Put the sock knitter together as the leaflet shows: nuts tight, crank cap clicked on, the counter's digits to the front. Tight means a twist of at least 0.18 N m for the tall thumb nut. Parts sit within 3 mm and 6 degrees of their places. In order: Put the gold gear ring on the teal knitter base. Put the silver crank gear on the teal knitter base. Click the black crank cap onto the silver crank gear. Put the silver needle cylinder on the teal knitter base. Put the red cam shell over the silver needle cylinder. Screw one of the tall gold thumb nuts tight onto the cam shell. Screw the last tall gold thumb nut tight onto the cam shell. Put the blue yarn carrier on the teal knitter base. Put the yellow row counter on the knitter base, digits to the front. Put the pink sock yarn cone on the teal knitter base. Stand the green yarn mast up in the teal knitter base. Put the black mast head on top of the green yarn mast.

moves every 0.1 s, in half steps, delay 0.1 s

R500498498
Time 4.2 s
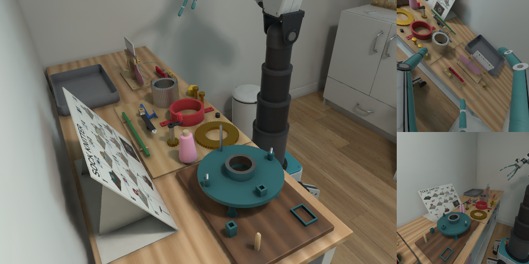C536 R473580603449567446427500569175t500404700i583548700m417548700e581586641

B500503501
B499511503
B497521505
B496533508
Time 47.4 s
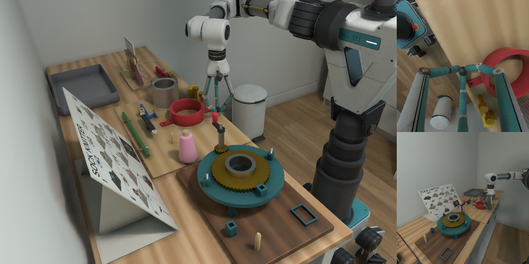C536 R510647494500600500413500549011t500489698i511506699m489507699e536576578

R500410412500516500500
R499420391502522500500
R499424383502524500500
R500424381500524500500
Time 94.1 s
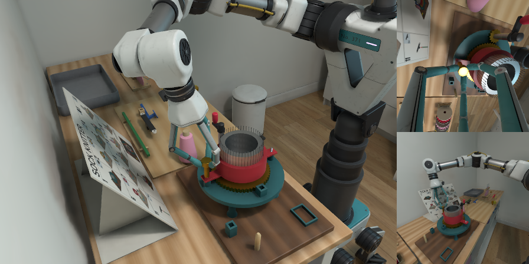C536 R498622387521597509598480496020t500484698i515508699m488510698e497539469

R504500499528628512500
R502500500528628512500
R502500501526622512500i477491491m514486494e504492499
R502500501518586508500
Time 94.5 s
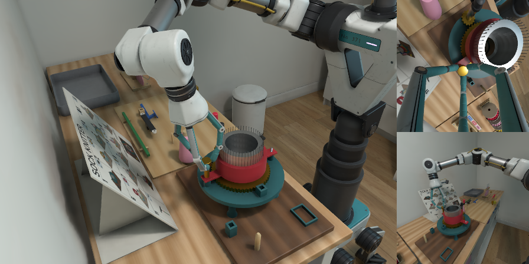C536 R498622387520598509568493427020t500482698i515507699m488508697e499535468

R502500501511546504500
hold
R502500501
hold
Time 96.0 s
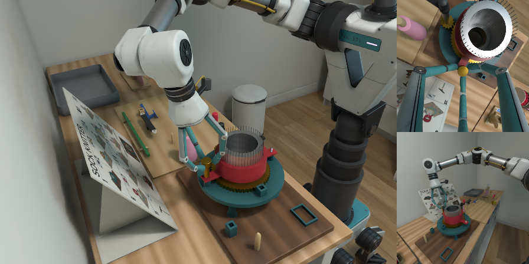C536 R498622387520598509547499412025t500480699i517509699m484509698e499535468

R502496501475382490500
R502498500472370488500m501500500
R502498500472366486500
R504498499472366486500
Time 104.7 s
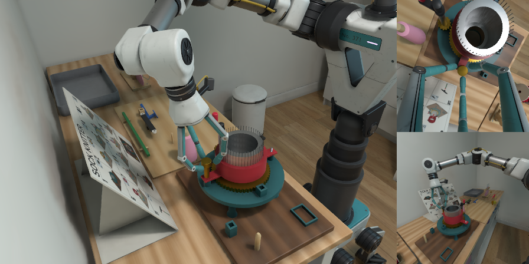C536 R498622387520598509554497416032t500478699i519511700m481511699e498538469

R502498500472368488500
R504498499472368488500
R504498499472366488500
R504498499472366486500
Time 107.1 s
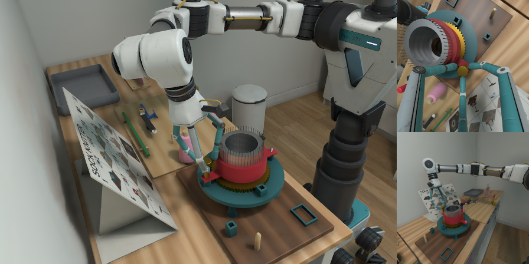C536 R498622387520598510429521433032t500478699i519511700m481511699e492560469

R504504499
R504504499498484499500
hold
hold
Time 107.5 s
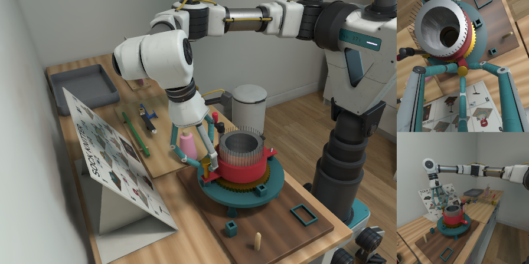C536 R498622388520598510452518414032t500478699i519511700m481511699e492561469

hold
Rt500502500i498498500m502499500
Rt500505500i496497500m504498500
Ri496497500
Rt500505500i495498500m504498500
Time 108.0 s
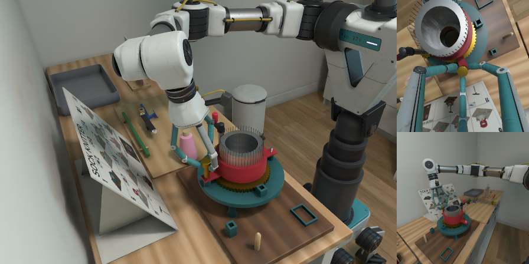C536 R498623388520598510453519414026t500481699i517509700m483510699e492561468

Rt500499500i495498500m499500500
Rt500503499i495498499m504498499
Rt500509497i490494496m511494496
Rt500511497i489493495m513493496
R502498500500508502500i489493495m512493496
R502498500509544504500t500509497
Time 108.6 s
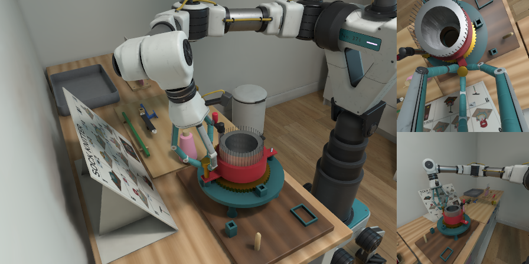C536 R498623388520598510452519414021t500483699i514508699m485509699e492561469

R502498500517586510500
R504498499524618513500
R504498499526630514500i487495496m509492496e502484500
R504498499528634514500
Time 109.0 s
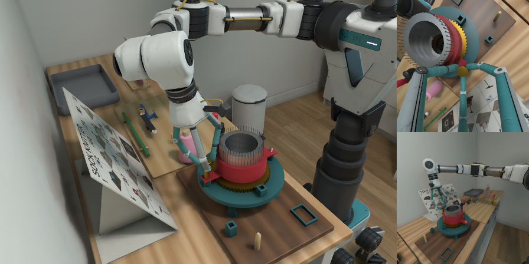C536 R498623388519598510412522458021t500483699i515507699m486510699e492560469

R502496500528634514500
R502498500528634514500
R502498500528634514500i488497497m510491496
R504498501528634514500e503482497
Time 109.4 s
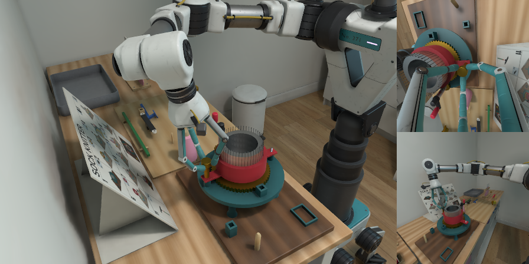C536 R498622387520597511408514537021t500483699i515507699m485509699e493557469

R504498501528632514500
R504498501528632514500i487496496m512491495
R504500501528634514500t500510497i485495495m514490494
R504500501528634514500t500511497i483494494m516489493
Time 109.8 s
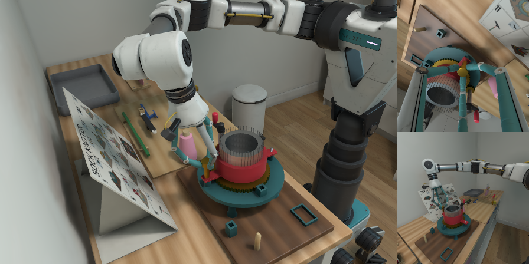C536 R498622387520597511462498593021t500484698i515507699m485509699e493553469

R504498501528634514500i482493494m517488493
R504498501528634514500t500511497e504482499
R504498501528634514500i481494494
R504498501528634514500
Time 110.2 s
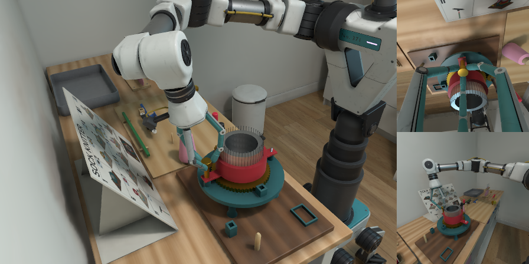C536 R498622387520597510540483590020t500485698i515507699m485509699e494550469

R504500499528632512500e505482497
R506500501528632512500
R506500499529634511500
R506500499530634513500
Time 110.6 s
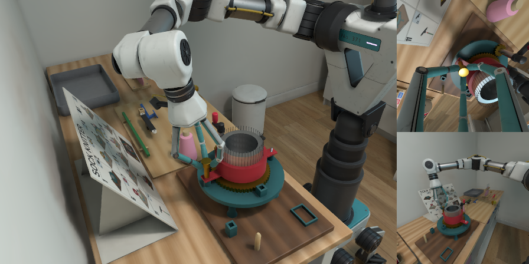C536 R497622388520598509592478531020t500485698i515508700m485509699e495546469

R506500499530634513500e511476493
R506500499528632514500t500510497i480493492m515487493
R506500499528634514500
R506500499528634512500
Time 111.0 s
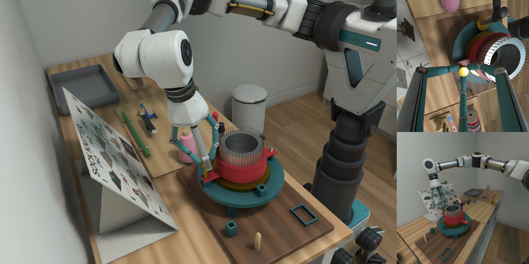C536 R498622388520598509587487452020t500484698i515508700m486509698e497541469

R504500499528634512500
R504500499528634514500e515470492
R504500499528626512500t500512497i479495492m513489495
R504500499521590509500
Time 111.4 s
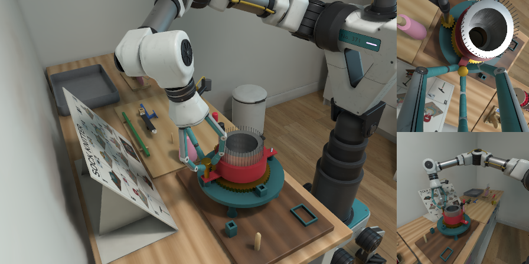C536 R498622387519598509527504404020t500483699i515507700m486508697e499536468

hold
Rt500513496i481494493m514491496
hold
hold
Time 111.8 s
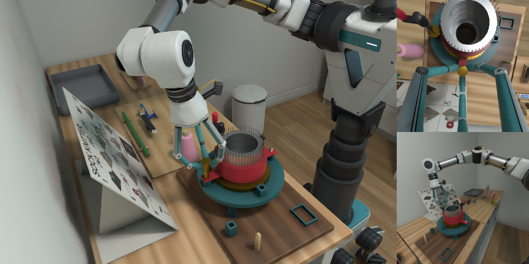C536 R498622388519598510507509401020t500483699i514508699m485507697e500534467

Rt500510497i486495495m511494498
Rt500503499i495498498m504498499
Rt500499500i501500500m499500500
Rt500499500i501501500m499500500
Rt500498500i501501500m499501500
Rt500498500i501501500m499501500
Rt500498500i501501500m499501500
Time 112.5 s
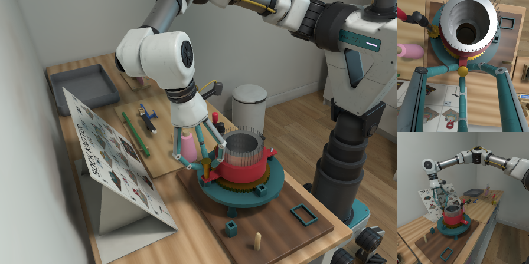C536 R498623388520598510507509401026t500480699i516509700m483509698e500534467

Rm499501500
Rm499500500
R502494500t500499500i502501500m499501501
R502492500498494499500
R502492500491456496500t500499500i502501500
R504494499482414492500m500501501
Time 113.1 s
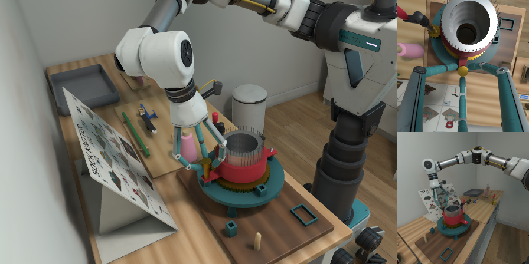C536 R498622388520598510514507401030t500478699i519511700m481510699e500535467

R504496499474382488500
R502498500472372486500
R502498500472368486500
R502498500472366488500e487530499
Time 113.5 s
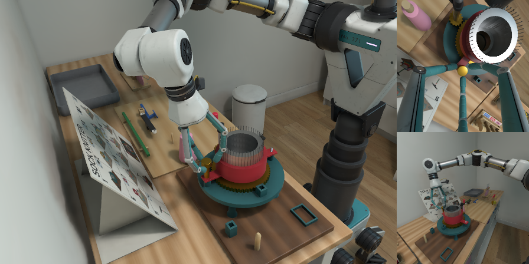C536 R498622388521597509576490436031t500478699i519511700m481511699e497540469

R502498500472366488500
R504498499472366488500
R502498500472368486500
R502498500474366486500m499500500
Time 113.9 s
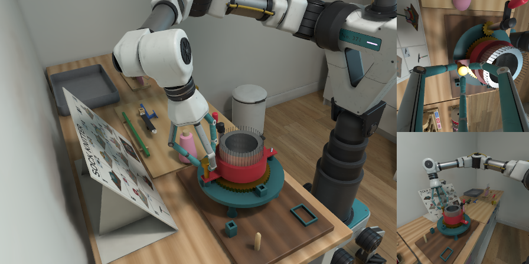C536 R498622388521597509597478511031t500478699i519511700m481511699e495545469

R502498500472366486500e494524499
R504498499472366488500
R504498499472368488500
R504498499472368488500
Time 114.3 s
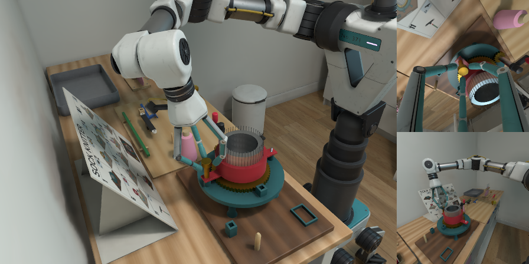C536 R498622387521597510557480580032t500478699i519511700m480511699e494549469

R504498499472366486500
R502498500472366486500
R502498501472366486500
R502498500472368486500e497516497
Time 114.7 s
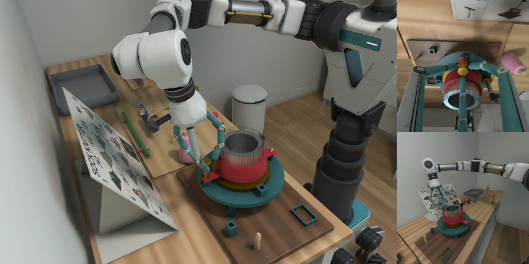C536 R498622387521597511481493598032t500478699i519511700m480511699e493553469

R504498499472368486500
R504496499472366486500
R504498499472366488500
R502498500472366488500
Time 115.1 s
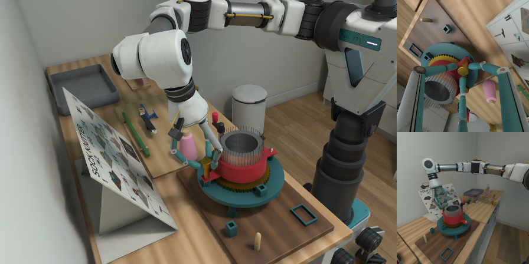C536 R498622387520597511417511555032t500478699i519511700m480511699e493556469

R502498501472366486500
R504498499472366486500
R502498500472368486500
R504498499472368488500e498512499
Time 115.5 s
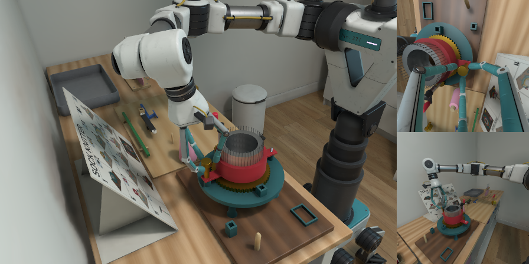C536 R498622387520597510405522477032t500478699i519511700m480511699e492559469

R502496500472368488500
R504498501474374488500
R502502500483410490500
R504506499490452494500
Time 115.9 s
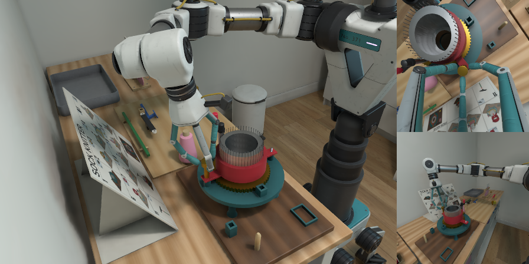C536 R498622388520598510447519418032t500478699i519511700m480511699e492561469

R504506499498484499500
hold
hold
R502498500
hold
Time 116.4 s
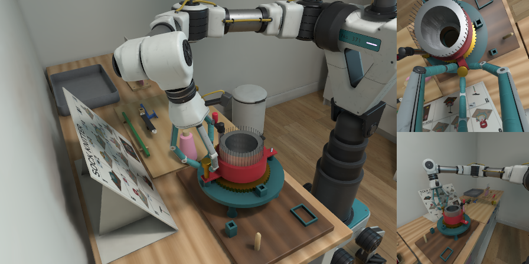C536 R498623388520597510453519414032t500478699i519511700m480511699e492562469

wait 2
Rt500505500i495497500m504498500
hold
Rt500505500m504498500
Rt500500499i499499500m504498500
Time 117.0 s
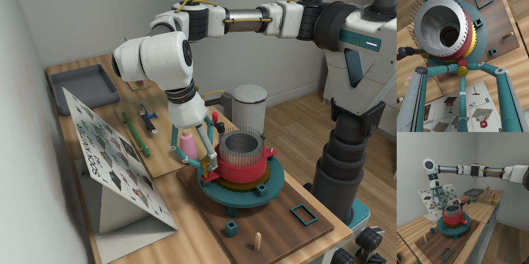C536 R498623388520597510453519414023t500482699i515509700m484509700e492562469

Rt500503499i496498499m503498499
Rt500508497i489494496m509495496
Rt500511497i486492495m512493495
hold
R504496499505524503500
R504496499514566507500i487492495m512494496
R504496499521604511500t500510497m512493496
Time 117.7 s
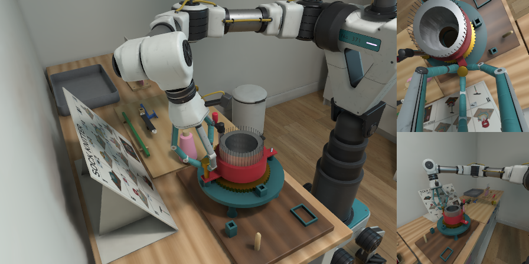C536 R498623388520598510441520422021t500483699i514508699m485509699e492561469

R502496500526626514500i486492495e502486501
R504496499528632514500m512492496
R502496500528634514500t500511497
R502498500528632514500t500509497i487493495m510493496e503484497
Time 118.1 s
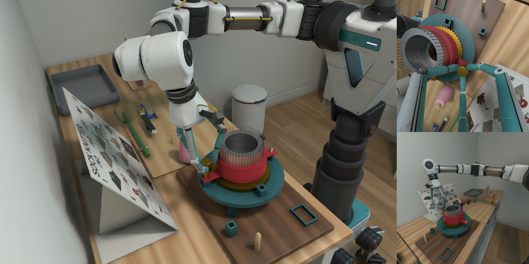C536 R498623388520597510403521487021t500483699i514508699m485509699e492559469

R502498500528632514500
R504498501528634514500i488495496
R504498501528634514500
R504498501528634514500
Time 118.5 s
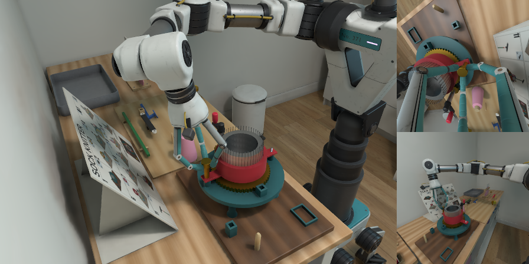C536 R498623387520597510423509563021t500484698i515507699m485509699e493556469

R504498499528634514500t500510498i485494496m512490495e503482497
R504498499528634514500t500511497i483493495m514489494
R504498501528634514500t500512497i481492494m516488493
R504500501528634514500
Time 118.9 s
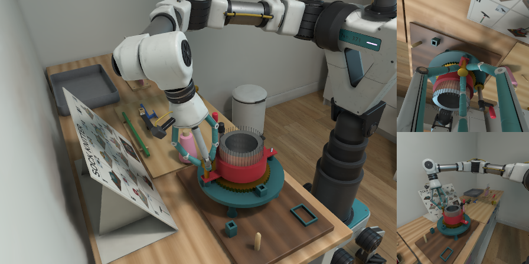C536 R498623387520597510491492599020t500485698i515508699m485509699e493553469

R504500501528634514500t500511497i480492493m516487493
R504500501529634511500i480493493e505482497
R504500501529632511500
R504500501529632511500
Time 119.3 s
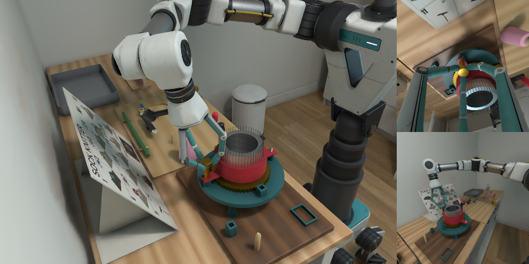C536 R498623388521597510565479573020t500485698i515508699m485509699e494549469

R506500501530632513500
R506500499528634514500
R506500499528634514500i479493492
R506500499528634514500e509474496
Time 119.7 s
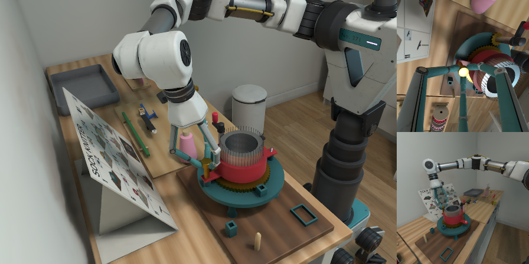C536 R497623388520598509598480501020t500484698i515508700m486509699e495545469

R506500499529634511500
R506500499529634511500
R504500499529634511500i479494492m514487494
R504500499528632514500
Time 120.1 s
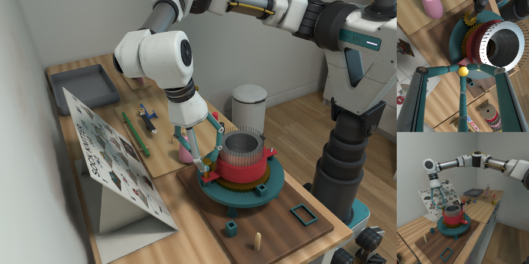C536 R498623388520598509569492428020t500483699i515508700m486508698e497540469

R504500499528632514500
R504500499523610511500m513489495e512476491
R504500499516568506500
hold
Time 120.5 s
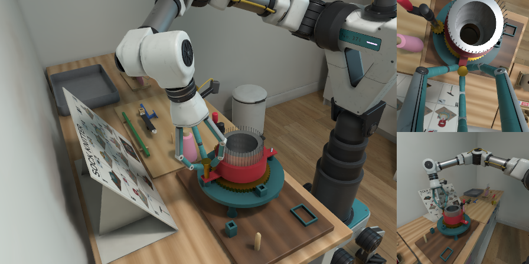C536 R498622387519598509511507401020t500483699i513509699m485506697e499535468

Rt500513496i481493493m515492496
hold
Ri483492493m516494496
Rt500507498i491496497m508497498
Rt500499500i499500500m500499500
Ri501501500m499500500
Rt500498500i501501500m499500500
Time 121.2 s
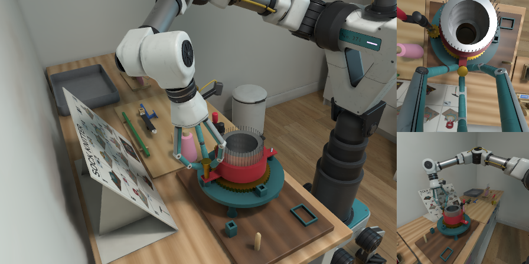C536 R498623387519598510507509401023t500481700i514510699m483506698e499535467

R502500500500500500500t500498500i502501500m499501500
Rt500497500i502501500m498501500
Rt500498500
Ri502501500m499501500
R502496500i503501500m500502501
R502492500m500503501
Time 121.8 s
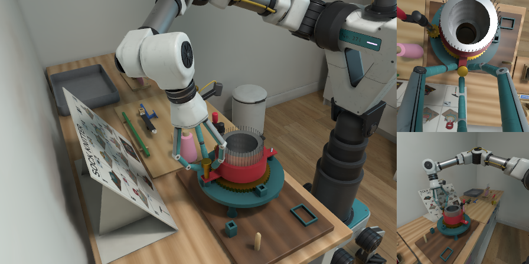C536 R498623387520598510507509401030t500478700i518511700m481508698e499535467

R502492500495476497500t500499500i502500500
R504492501486434493500
R504496501479396489500m500501501
R502498500474376488500
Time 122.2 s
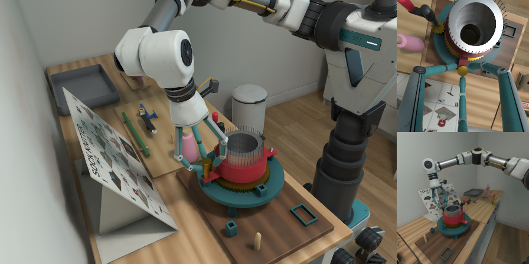C536 R498622388520597510537502407032t500477700i519511700m481511699e498537468

R502498500472368486500
R502498500472366486500
R502498500472366486500
R504498499472368488500e492526500
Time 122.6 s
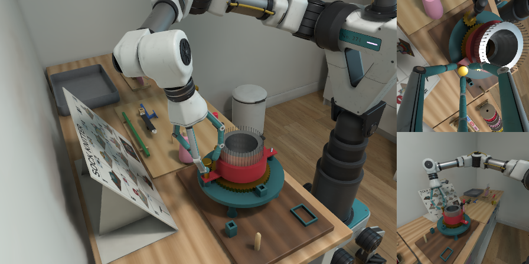C536 R498622388521597510591484462032t500477700i519511699m481511700e496543469

R504498499472368488500
R504498499472366488500
R504498499472366486500
R502498500472366486500
